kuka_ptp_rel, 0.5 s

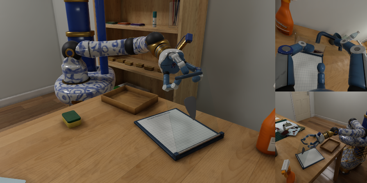R joints -90 86 -102 82 -75 -31 -109, 636 480 169, 91 27 -30, 29 -96 3, 45, tips 0 -27 134, 39 23 147, -16 10 108. Torso joints 336. Camera 1153 320 362, -92 3 -39, 4 100 -1

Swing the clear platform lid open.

PTP_REL {A1 1.23, A2 -9.65, A3 6.45, A4 3.91, A5 7.98, A6 -13.25, A7 -14.18}
GRIP(39.0)
SET_thumb({thumb_x 0.0, thumb_y 13.1, thumb_z -6.6})
